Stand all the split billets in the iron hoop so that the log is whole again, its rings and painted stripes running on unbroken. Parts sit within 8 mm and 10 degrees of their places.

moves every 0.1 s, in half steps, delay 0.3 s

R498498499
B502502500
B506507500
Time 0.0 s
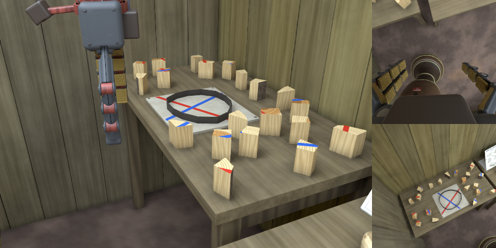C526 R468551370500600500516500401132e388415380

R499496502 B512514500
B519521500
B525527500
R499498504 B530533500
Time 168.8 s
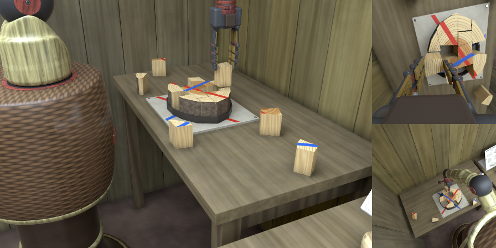C526 R528577531499600499404499474047e462434496

hold
R499512497
R499528497
R497536498
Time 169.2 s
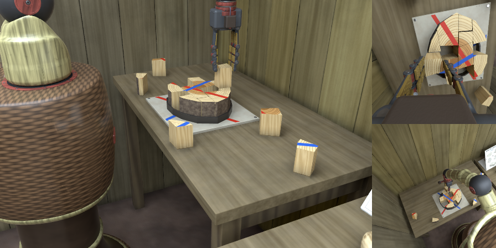C526 R528578531499600499404499473047e462434496

R498530499
R493526496
R490524493
R493524496
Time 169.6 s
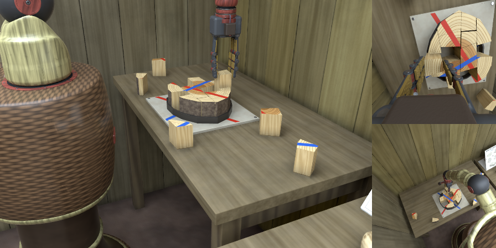C526 R528584531499600499404499474047e465437497

R499526497
R501522498
R501518498
R498510499
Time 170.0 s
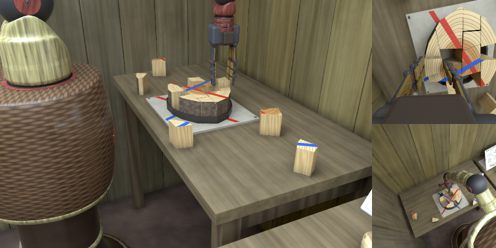C526 R527591530499600499404499473047e467440499

R498504499
R498500499
hold
R499498497
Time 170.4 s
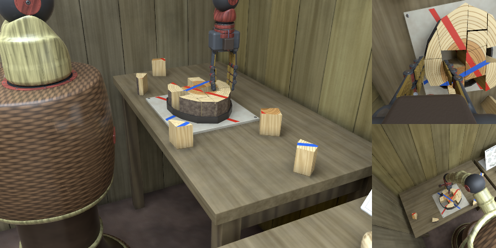C526 R527595530499600499404499473047e469443500

hold
R499498497500500500510
R499498497500500500505
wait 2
R498494499
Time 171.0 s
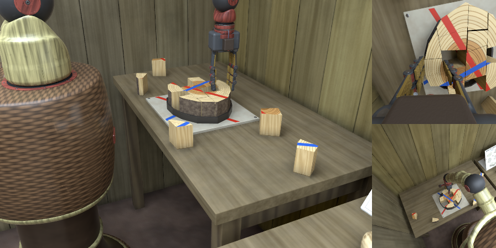C526 R527595530499600499404499473047e470443500

R497474498
R494452494
R483442472501496498500
R472448445500488500497
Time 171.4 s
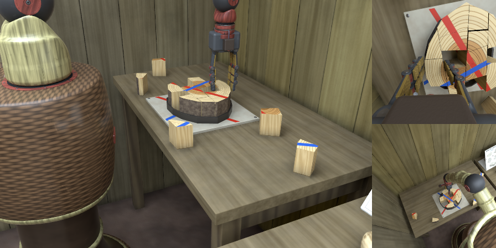C526 R527595530499600499404499473052e470443500

R458468419500476500500
R451488407499464502500
R447500402499458502500
R448500401499454502500
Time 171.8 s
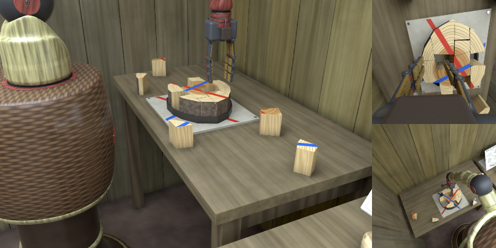C526 R523584523500600500406500467052e463435494

R448500401500452500500
R448500401498454499500
R448500401497454501500
R447500402497454501500
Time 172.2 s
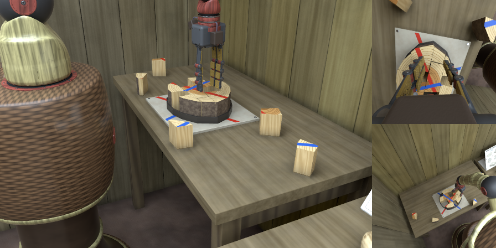C526 R512584502500600500421500439049e456429484

R449500404497456501500
R451500407497460501500
R459502417499472502500
R466506432499484502500
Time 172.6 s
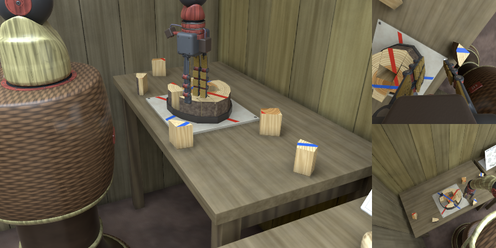C526 R500585482500600500446501416049e450425473

R477514456
R488518475497498501500
R495514489
hold
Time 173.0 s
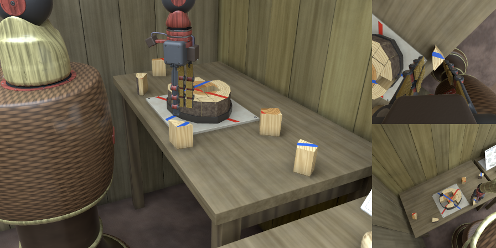C526 R491586466500600501462501408049e445423465

hold
hold
R498514499
R498532499
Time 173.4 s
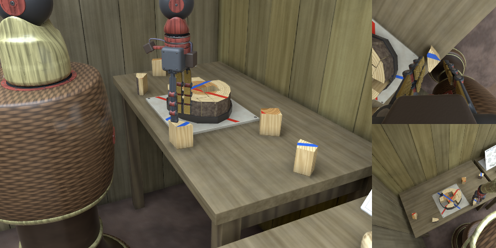C526 R491589464500600500462500407049e447424464

R498534499
R499524497
R498512499
hold
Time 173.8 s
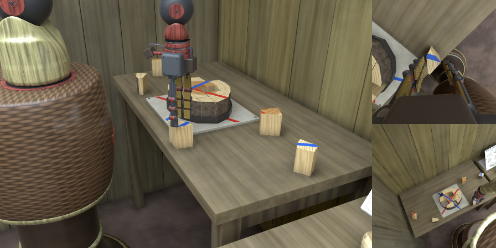C526 R491593464499600500462499407049e451426464

hold
R498496499500500500485
hold
hold
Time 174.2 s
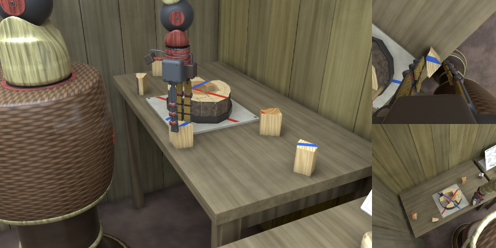C526 R491596464500600500462499407049e454429464

hold
hold
hold
hold
hold
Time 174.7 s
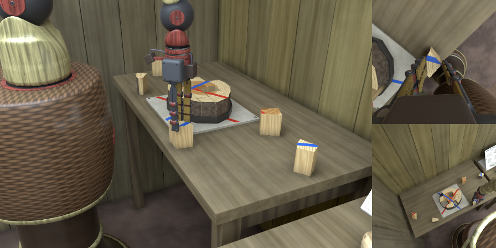C526 R491596464499600500462499407039e454429464

R498494499
R498476499
R499452504
R503428517
R508414532
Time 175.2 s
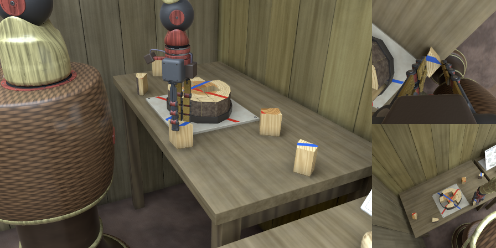C526 R491595464499600500462499407038e454429464

R513416552
R519430573
R525448586
R526462594503500499500
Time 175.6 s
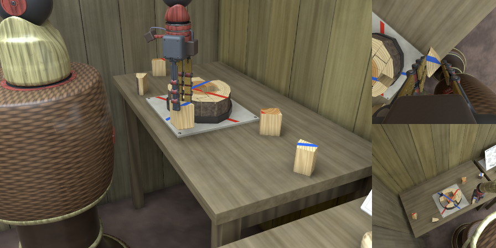C526 R492580469500600499462499407038e442421466

R527474600
R526484601
R527490600
R529494601503502499500
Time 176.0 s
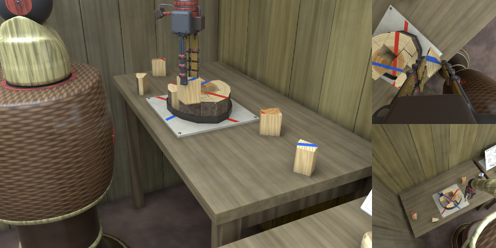C526 R498570488500600499462499407038e436417472

R528496603
R528498603
R528498603
R529498601
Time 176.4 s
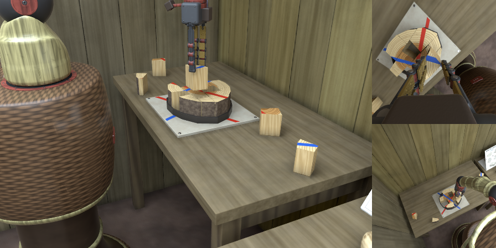C526 R504569509500600499461499408038e441419480

R527498600
R526500594
R522502582
R517508564
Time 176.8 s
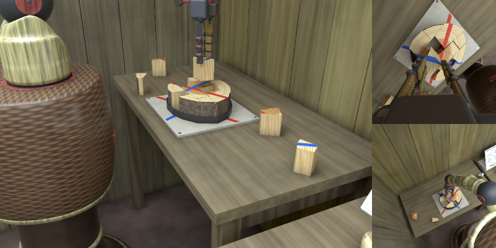C526 R511569531500600499461499408038e447424491

R511516538
R507520519
R501512506
R498502499500500500500
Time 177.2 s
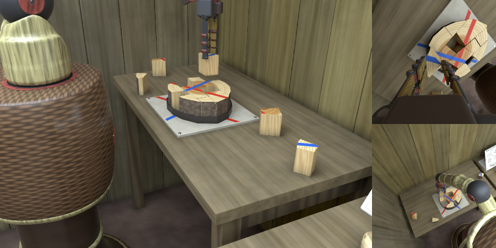C526 R516571548500600499461499408038e453430501

hold
hold
R498508499
R499520497
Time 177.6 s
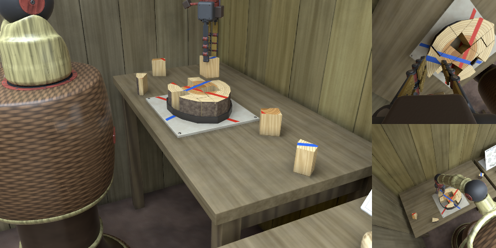C526 R517574549500600499461500408038e455432503

R499532497
R499536497
R497536493
R496532492
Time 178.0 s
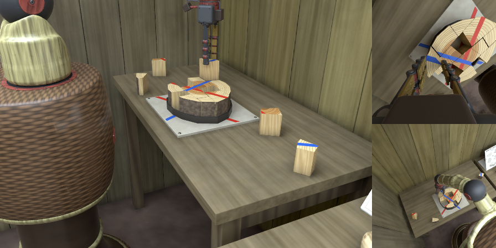C526 R517577549500600499461499408038e456434504

R496532492
R496532495
R499524497
R500512500
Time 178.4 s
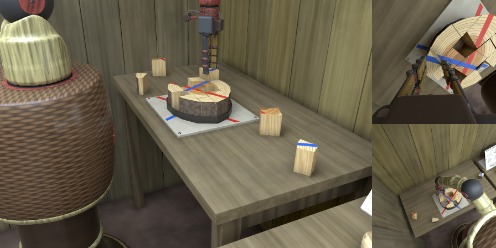C526 R516586548500600499461499408038e459437506

R500504500
R498502499
R498500499
hold
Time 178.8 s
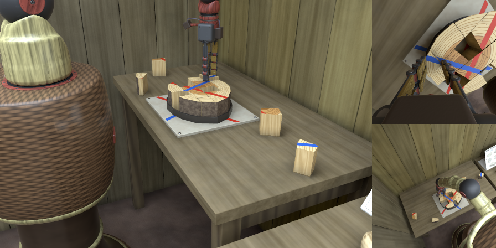C526 R516591548500600499461499408038e461441508

hold
hold
R499498497502500501510
R499498497502500501506
hold
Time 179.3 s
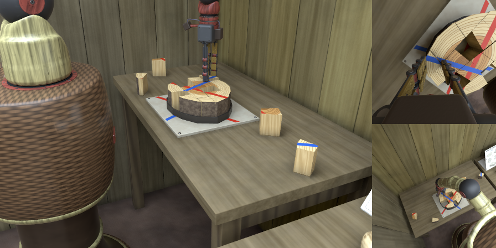C526 R516592548500600499461499408038e462441509

Re508498510
hold
hold
R498484496
